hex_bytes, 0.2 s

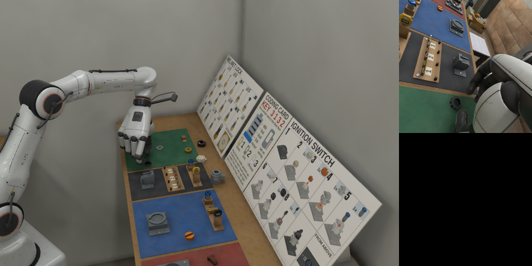R -212 777 1195, -1 100 -4, -18 -4 -98, 21, tips 24 37 155, 24 96 156, 9 61 105, -14 57 94, -30 55 85. Base. Camera 800, -1 49 87, 100 1 0

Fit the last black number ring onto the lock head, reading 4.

82E80F845800800800D8F800800800800800800800800800800800800800800800800800800
